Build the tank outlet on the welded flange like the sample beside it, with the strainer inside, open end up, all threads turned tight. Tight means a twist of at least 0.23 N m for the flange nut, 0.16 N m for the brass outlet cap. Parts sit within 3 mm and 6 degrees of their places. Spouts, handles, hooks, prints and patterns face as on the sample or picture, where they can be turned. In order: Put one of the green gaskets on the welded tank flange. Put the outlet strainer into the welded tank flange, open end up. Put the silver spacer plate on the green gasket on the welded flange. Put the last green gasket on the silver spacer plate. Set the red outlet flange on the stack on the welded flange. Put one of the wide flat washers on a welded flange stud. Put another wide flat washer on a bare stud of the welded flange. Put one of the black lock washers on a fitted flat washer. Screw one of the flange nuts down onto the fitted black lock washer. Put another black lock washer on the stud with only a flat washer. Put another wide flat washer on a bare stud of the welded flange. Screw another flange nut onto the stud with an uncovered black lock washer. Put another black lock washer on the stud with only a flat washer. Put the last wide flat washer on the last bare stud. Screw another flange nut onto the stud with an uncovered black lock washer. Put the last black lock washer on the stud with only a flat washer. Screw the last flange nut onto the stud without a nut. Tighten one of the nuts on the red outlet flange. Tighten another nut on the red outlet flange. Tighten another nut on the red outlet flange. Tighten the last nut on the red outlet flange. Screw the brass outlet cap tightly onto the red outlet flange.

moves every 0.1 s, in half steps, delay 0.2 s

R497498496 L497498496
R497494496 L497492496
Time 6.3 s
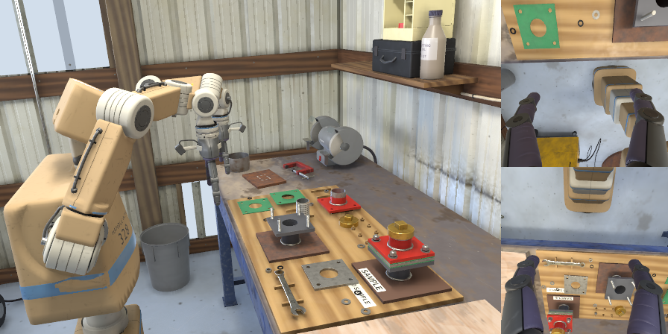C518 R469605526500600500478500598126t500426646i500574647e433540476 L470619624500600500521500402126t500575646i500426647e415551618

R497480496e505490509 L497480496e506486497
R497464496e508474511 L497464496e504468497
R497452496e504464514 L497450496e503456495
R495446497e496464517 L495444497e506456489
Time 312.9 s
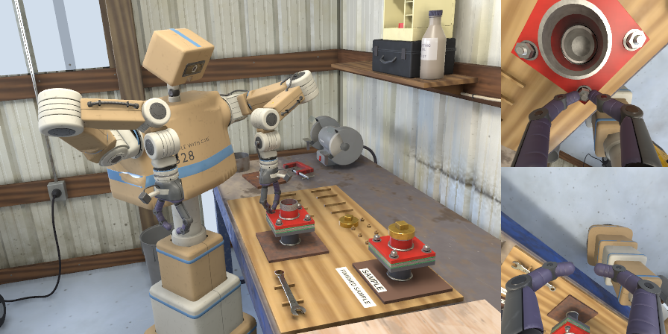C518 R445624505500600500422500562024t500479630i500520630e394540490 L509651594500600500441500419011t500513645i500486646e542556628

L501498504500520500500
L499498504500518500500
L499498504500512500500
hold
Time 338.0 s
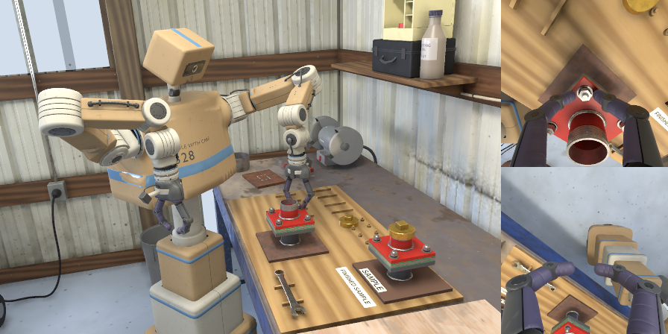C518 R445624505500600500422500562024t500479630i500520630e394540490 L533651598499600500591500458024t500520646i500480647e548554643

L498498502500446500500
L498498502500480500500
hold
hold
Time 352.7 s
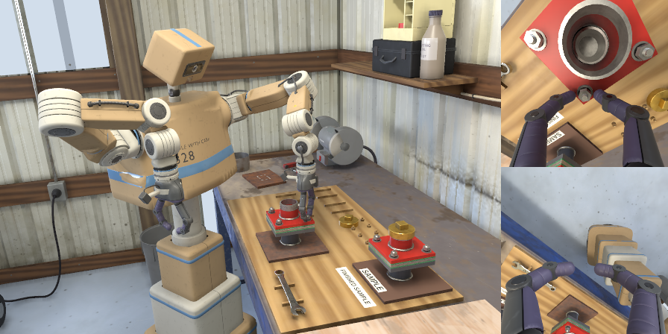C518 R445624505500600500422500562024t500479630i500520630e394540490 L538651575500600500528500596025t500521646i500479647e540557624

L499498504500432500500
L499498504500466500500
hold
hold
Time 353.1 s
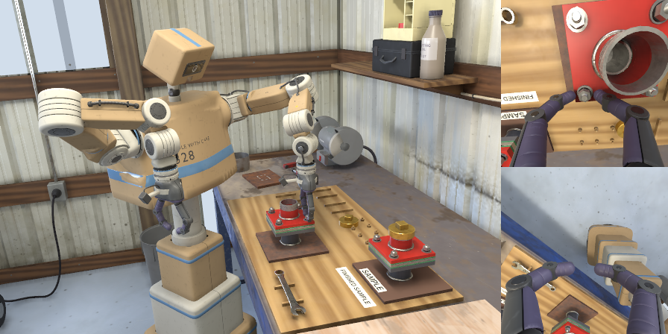C518 R445624505500600500422500562024t500479630i500520630e394540490 L538651575500600500481500598025t500521646i500479647e541559625

L500498502t500495500i500506500
L500498502498500500500
Lt500495500i500506500
Lt500495500i500506500
Lt500499500i500506500
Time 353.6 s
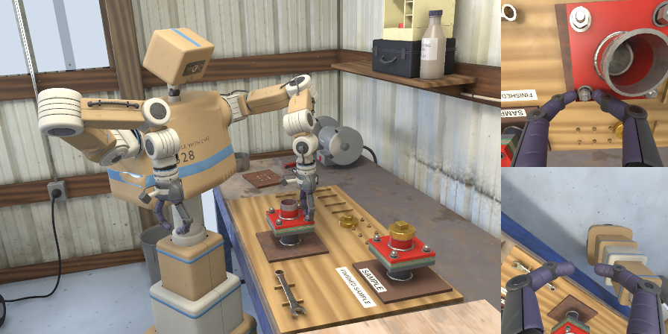C518 R445624505500600500422500562024t500479630i500520630e394540490 L538651575500600500481500598017t500517646i500484647e541559625

Lt500495498i500508497
Lt500486494i500521490
L499498504500506500500t500477489i500532481
L499498504500514500500t500476487i500534479
L499496504500518500500t500475487i500535479
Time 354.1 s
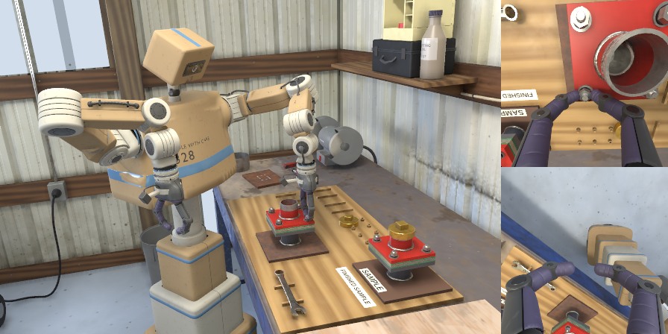C518 R445624505500600500422500562024t500479630i500520630e394540490 L538651575500600500481500598012t500515646i500487647e541559625

L499496504500518500500
L499496504500518500500t500479489
L499500504500518500500
L499506504500514500500
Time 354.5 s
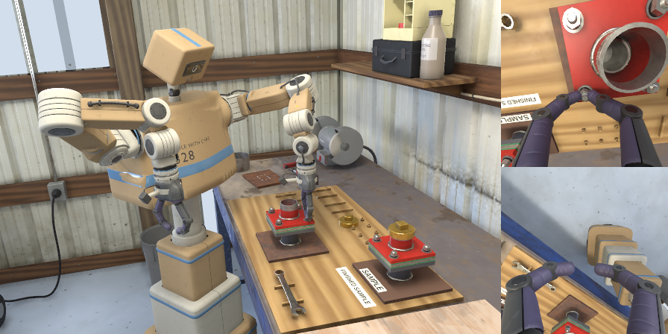C518 R445624505500600500422500562024t500479630i500520630e394540490 L538650575500600499494501600003t500510643i500490645e541558625

hold
hold
hold
L499508504500508500500
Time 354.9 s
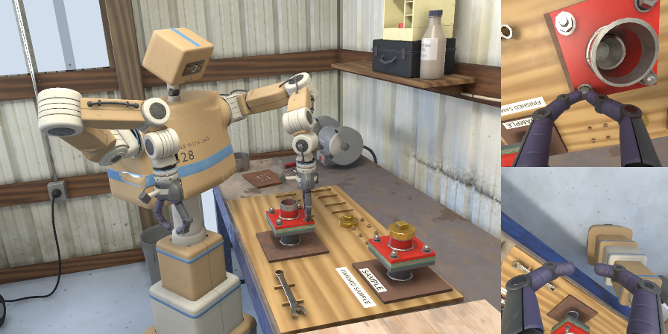C518 R444624505500600500422500562024t500479630i500520630e395540490 L538649575500600499501501600003t500509643i500490646e540557625

L499508504500514500500
hold
hold
L501498504500500500500
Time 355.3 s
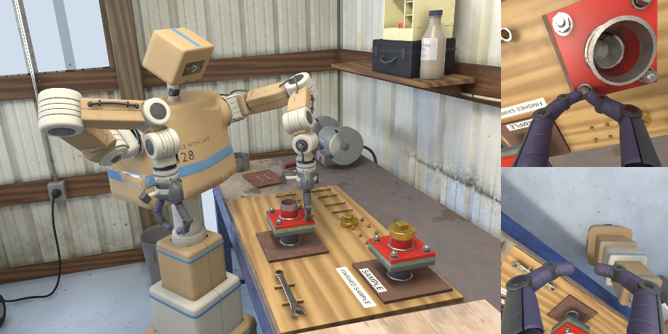C518 R445624505500600500422500562024t500479630i500520630e395540490 L538649575500600499507501600003t500509643i500489646e541557625

hold
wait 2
L499498504
hold
hold
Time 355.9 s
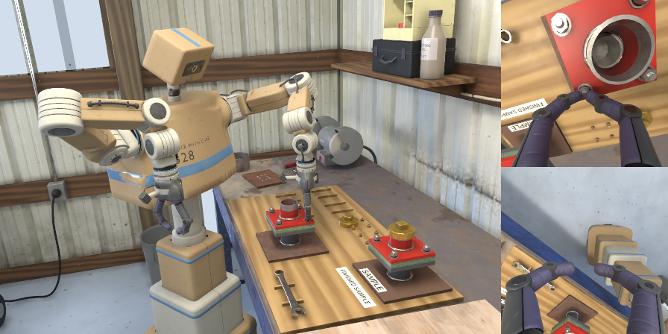C518 R445624505500600500422500562024t500479630i500520630e394540490 L538649575500600499507501600003t500509643i500489646e541557625

hold
Lt500482491
Lt500485493i500529483
Lt500496498i500513492
Lt500508502i500496499
Lt500512503i500490500
Lt500513503i500489501
hold
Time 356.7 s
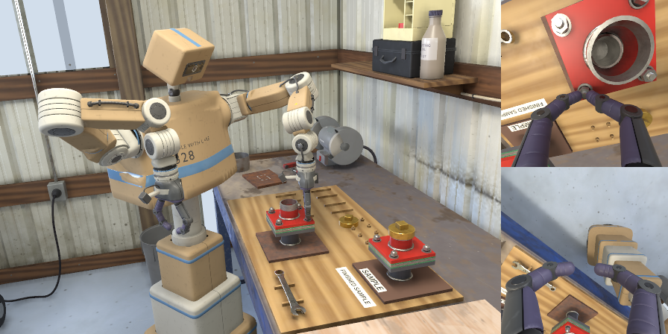C518 R445624505500600500422500562024t500479630i500520630e394540490 L538649575500600499507501600011t500515645i500487645e541557625

Lt500502500i500497500
hold
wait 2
L498504502500484500500
L498516502500456500500
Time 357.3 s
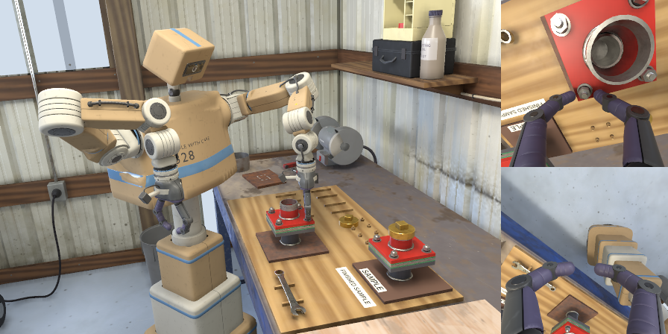C518 R445624505500600500422500562024t500479630i500520630e394540490 L538649575500600499507501600025t500521646i500480646e541557625

L498516502500454500500
L499508504500476500500
Li500500501
Lt500501501
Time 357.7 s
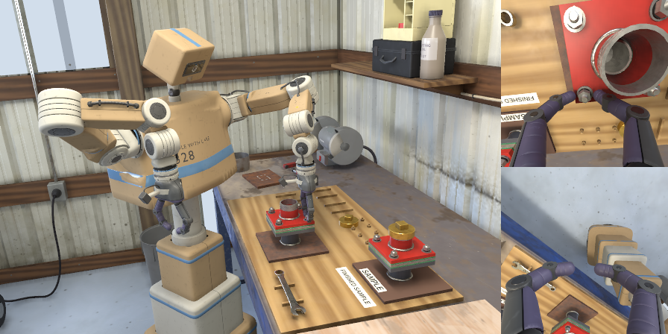C518 R445624505500600500422500562024t500479630i500520630e394540490 L538651575500600500482500598024t500521645i500480646e541560625

hold
L498500502t500497501i500505500
L498496500498500502500i500506500
Lt500496501
Lt500501500i500506500
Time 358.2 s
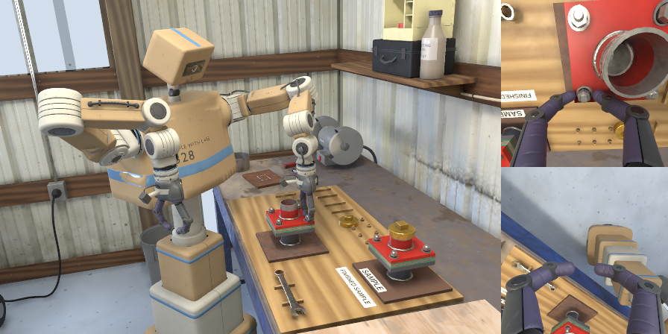C518 R445624505500600500422500562024t500479630i500520630e394540490 L538651575500600500481500598021t500519646i500481647e541560625

Lt500495498i500508497
Lt500494497i500509496
Lt500493498i500510496
L499498504500504500500t500493497i500511495
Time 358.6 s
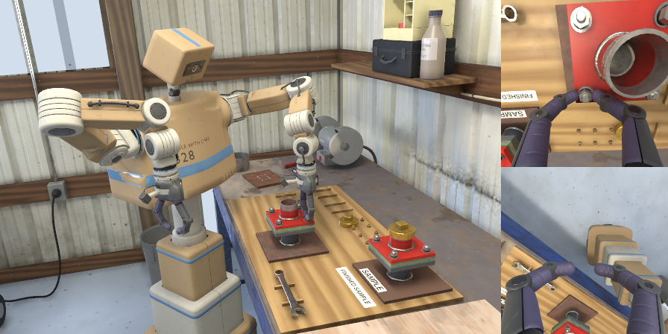C518 R445624505500600500422500562024t500479630i500520630e394540490 L537651575499600500481500598017t500517646i500484647e541560625

L499496504500512500500t500492498i500513495
L499496504500520500500t500491497i500514494
L499496504500522500500i500516494
L500498502500522500500t500492497i500512495
L501500504500522500500t500494498i500511496
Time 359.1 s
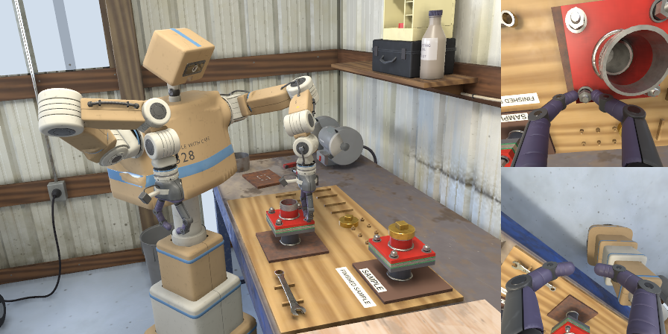C518 R445624505500600500422500562024t500479630i500520630e394540490 L537651575499600500491500600008t500513645i500488645e541560625

L499500504500520500500t500493497i500512495
Lt500492497i500513495
Lt500491497i500515494
Lt500490496i500516493
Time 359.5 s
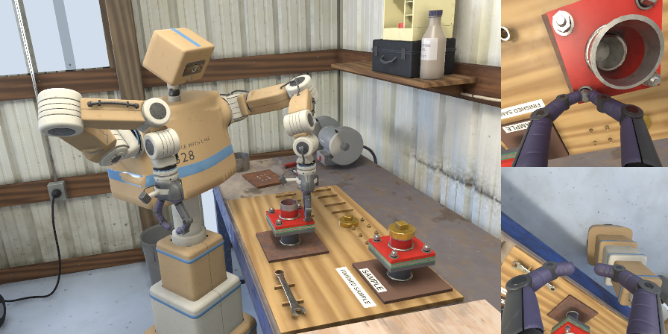C518 R445624505500600500422500562024t500479630i500520630e394540490 L537651575499600500506500600006t500512644i500489645e541559625

Lt500489495i500517492
L501500504500504500500t500488494i500519491
L501500504500510500500
L499500504498516500500t500486494i500522490
L499500504498518500500t500484493i500523489
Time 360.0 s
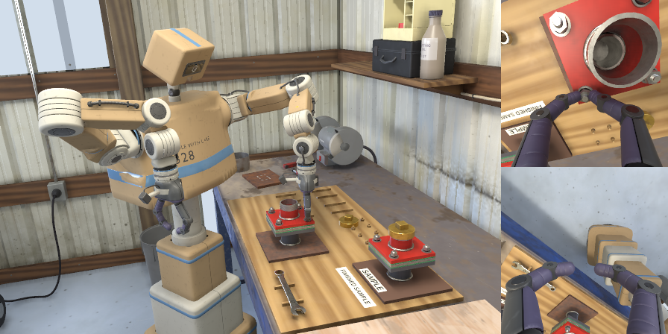C518 R444624505500600500422500562024t500479630i500520630e394540490 L537651575499600500509500600009t500514645i500488645e541559624

L501500504500516500500i500524488
Lt500482492i500526486
L501500504500504498500t500481491i500528485
hold
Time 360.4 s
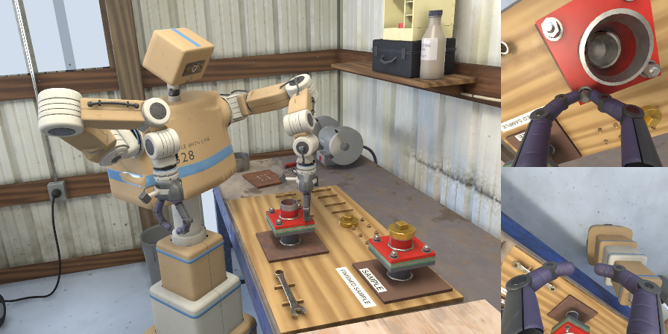C518 R444624505501600500422500562024t500479630i500520630e394540490 L537651575499600500519500598011t500515645i500487646e541559625

Lt500479490i500530483
L501498504i500531482
Lt500478489i500532481
Lt500477489i500533481
hold
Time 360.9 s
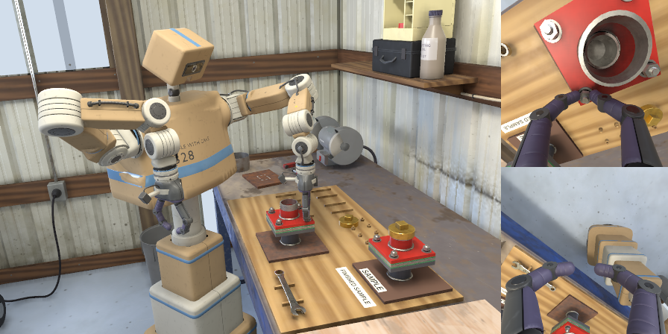C518 R445624505500600500422500562024t500479630i500520630e395540490 L536651575499600500520500598010t500514645i500488646e541558625

hold
Lt500489495i500516492
Lt500499500i500501500
Lt500502500i500498500
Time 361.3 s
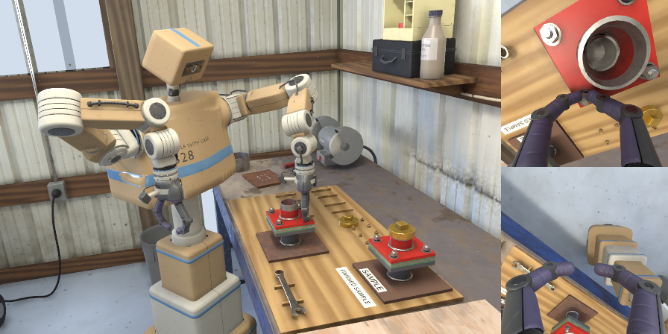C518 R444624505500600500422500562024t500479630i500520630e395540490 L536651575499600500520500598006t500512645i500490645e541558625

Lt500503500i500497500
Lt500503499i500497499
Lt500502499
Lt500501499
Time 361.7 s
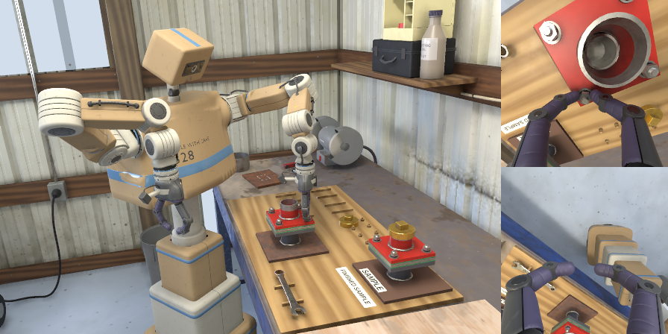C518 R445624505500600500422500562024t500479630i500520630e395540490 L537651575500600500520500598016t500517645i500484646e541558625

Lt500501500
hold
Lt500499500i500501500
L500498502500478500500t500499500
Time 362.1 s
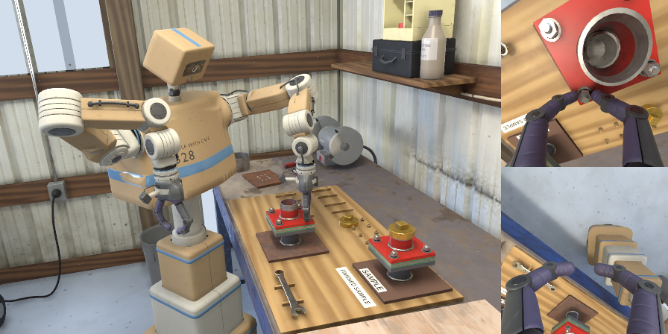C518 R445624505500600500422500562024t500479630i500520630e394540490 L537651575500600500520500598018t500518645i500483645e541558625

L505498503500440500500
L507498503500434500500
L505498503500462500500
hold
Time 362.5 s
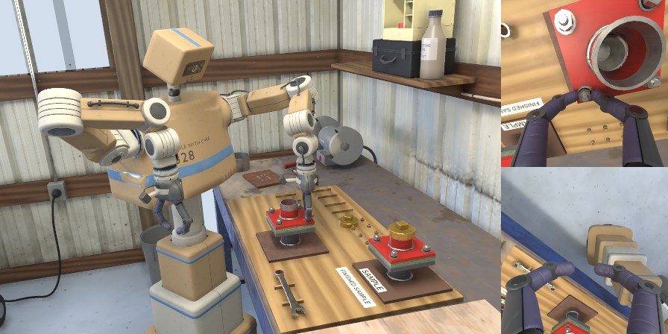C518 R445624505500600500422500562024t500479630i500520630e394540490 L538651575500600500488500599017t500517645i500484645e541560625

hold
L495496505t500498502i500501502
L492494503
Lt500497501i500502501
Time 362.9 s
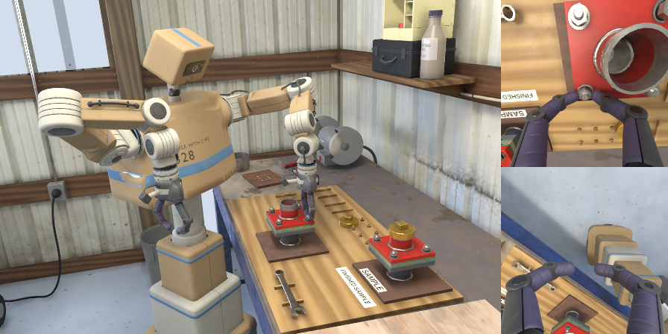C518 R445624505500600500422500562024t500479630i500520630e394540490 L538651575500600500483500599016t500517645i500484645e542561625

Lt500497500i500505500
Lt500498499i500501499
Lt500489496i500514495
L499498504500502500500t500480491i500526487
L499498504500508500500t500474487i500535480
L499498504498514500500t500476487i500534480
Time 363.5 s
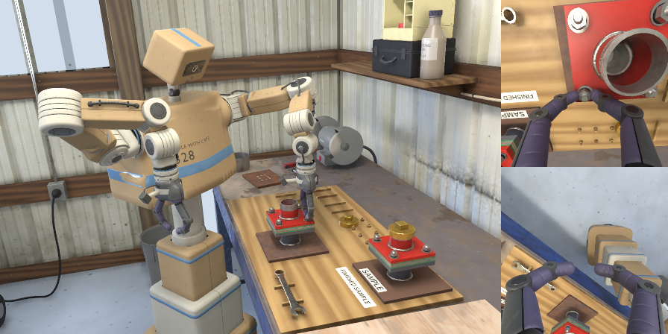C518 R445624505500600500422500562024t500479630i500520630e394540490 L537651575500600500484500599012t500515646i500486646e541561625

L500498502498518500500t500476487i500535480
L500496502500518500500
L498496502500520500500
L498498502500520500500
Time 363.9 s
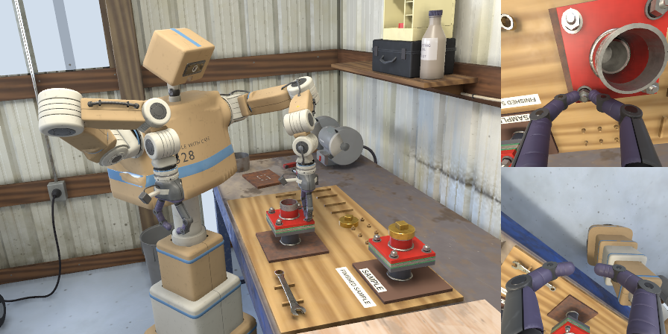C518 R445624505500600500422500562024t500479630i500520630e394540490 L537651575500600500494500600010t500513646i500486646e541560625

L500496502500518500500
L498496502500518500500
L498498502500512500500
hold
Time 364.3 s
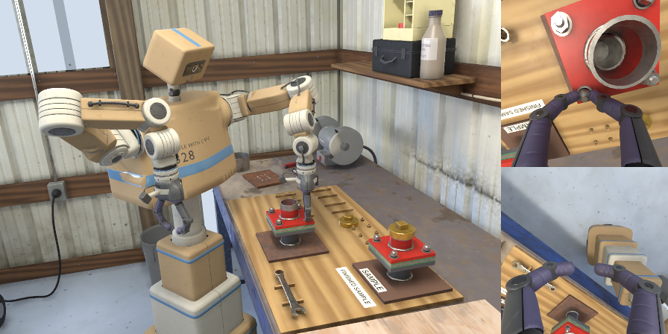C518 R445624505500600500422500562024t500479630i500520630e394540490 L537651575500600500507500600011t500514646i500486646e541560625

hold
L498496502500510500500
L498496502500516500500
L500498502500512500500e495492497
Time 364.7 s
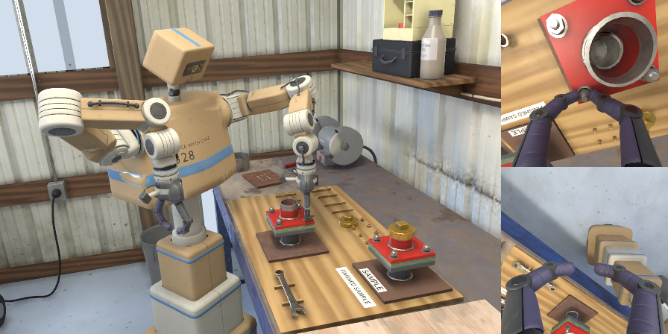C518 R445624505500600500422500562024t500479630i500520630e394540490 L537651575500600500511500599011t500514646i500486646e541559625

hold
hold
hold
L501498504500500500500
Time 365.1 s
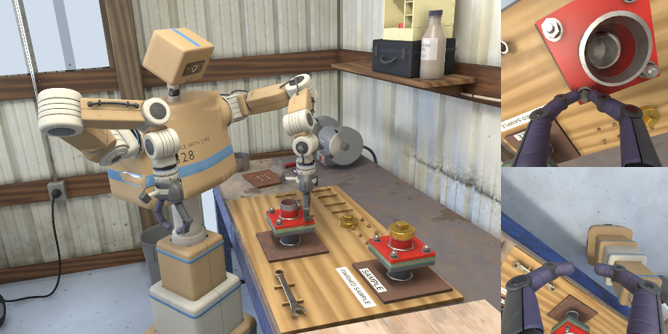C518 R444624505501600500422500562024t500479630i500520630e394540490 L537651575499600500517500599011t500514646i500486646e541558625

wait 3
Lt500479490i500530484
Lt500491497i500514495
Lt500501500i500499500
Lt500503500i500497500
Lt500504500i500496500
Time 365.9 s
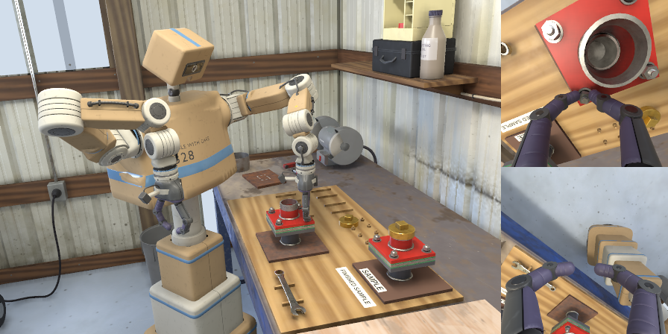C518 R445624505500600500422500562024t500479630i500520630e395540490 L537651575499600500518500598012t500515646i500486647e541558625

Lt500505500i500495500
Lt500505500i500495500
Lt500503500i500497500
L498496502i500499500
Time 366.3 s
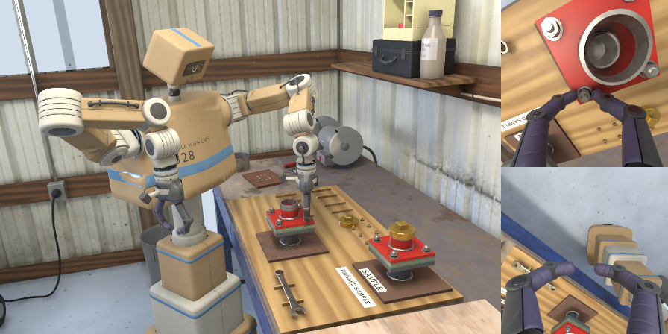C518 R445624505500600500422500562024t500479630i500520630e394540490 L537651575499600500517500598023t500520646i500480647e541558625

L496482503500502500500
L494464501498508498500
L486456500498534498500
L480462499500564500500
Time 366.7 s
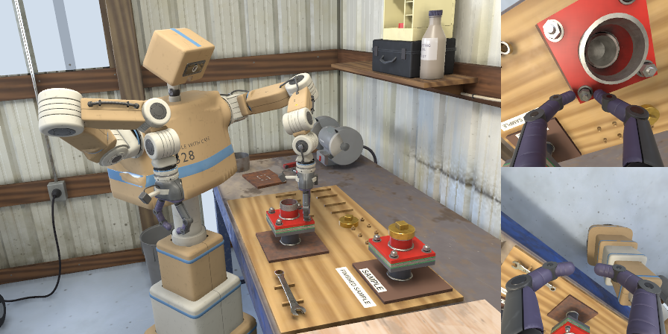C518 R445624505500600500422500562024t500479630i500520630e394540490 L537647575500600500520500598026t500521646i500479647e540556625

L473466498500584500500
L467466497500590500500e476462489
L463470497500592500500
L463478495500592500500
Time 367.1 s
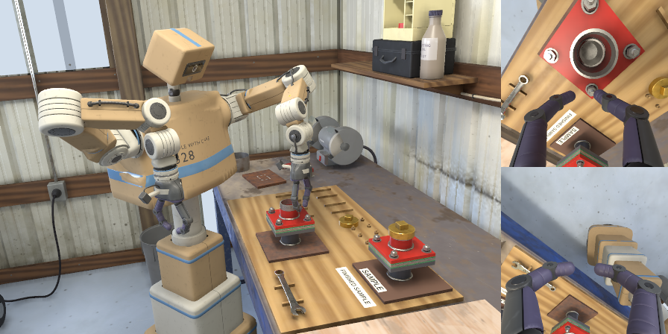C518 R445624505500600500422500562024t500479630i500520630e394540490 L531640574500600500569500572026t500521646i500479647e537548625

L461490496500592500500
L459500496500594500500
L459510496500590500500e477490479
L459518496500588500500e476496477
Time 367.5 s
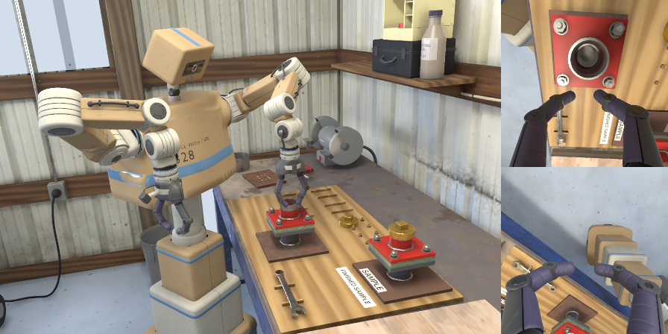C518 R445624505500600500422500562024t500479630i500520630e395540490 L523638572500600500599500512026t500521646i500479647e532544622

L467520497500578500500e481500479
L475518498498564502500e486502484
L484518500498540502500e494508487
L490520503500520500500
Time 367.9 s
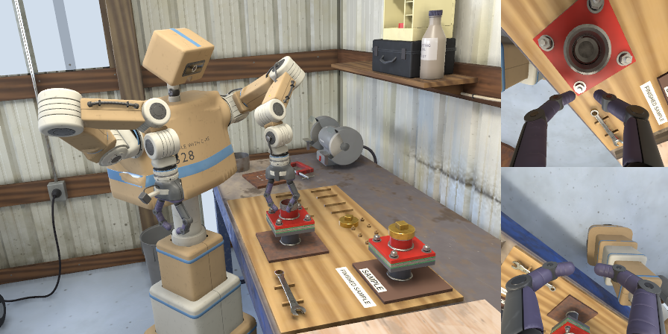C518 R444624505500600500422500562024t500479630i500520630e394540490 L516642570500600500590500455026t500521646i500479647e528543618

L494516503
hold
hold
hold
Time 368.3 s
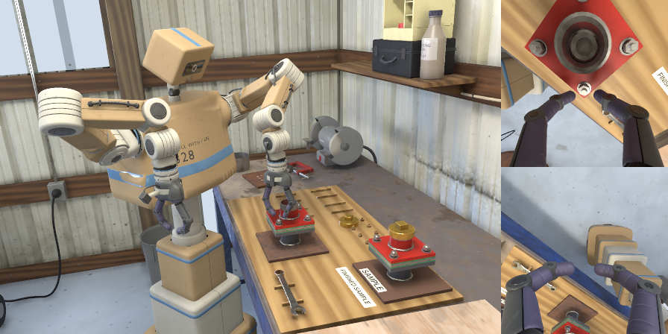C518 R445624505500600500422500562024t500479630i500520630e395540490 L515645570500600500585501448026t500521646i500479647e527545616

L499508504498496500500
L498520502498492500500
L498522502
L498518502500496498500
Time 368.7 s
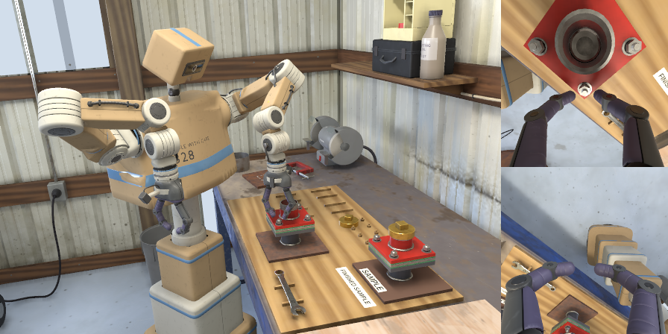C518 R445624505500600500422500562024t500479630i500520630e395540490 L514648570499600500587500450026t500521646i500479647e528546615

hold
L501502504500500500500
L501498504
hold
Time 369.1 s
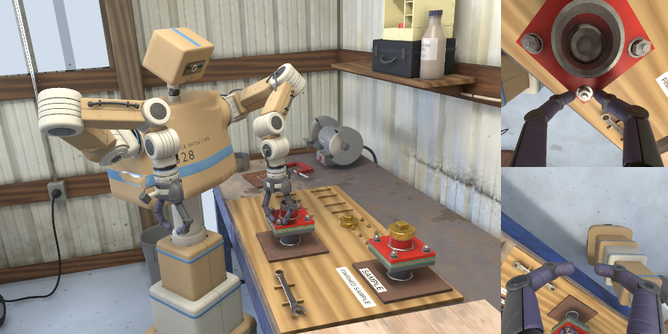C518 R445624505500600500422500562024t500479630i500520630e395540490 L514651570500600500587500451026t500521646i500479647e528548614

Lt500494500i500505500
L498498502
Lt500494500i500505500
Lt500494500i500505500
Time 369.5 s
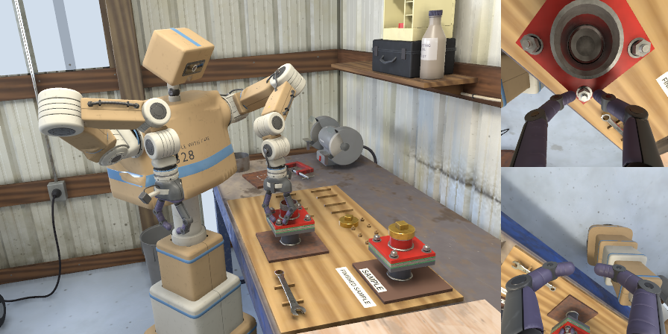C518 R445624505500600500422500562024t500479630i500520630e395540490 L514651570500600500587500451019t500517646i500482647e528548614

Lt500499500i500505500
Lt500498499i500502499
Lt500489495i500515493
L499498504500502500500t500480490i500527486
L499498504500510500500t500474486i500534480
L499498504500520500500t500475487
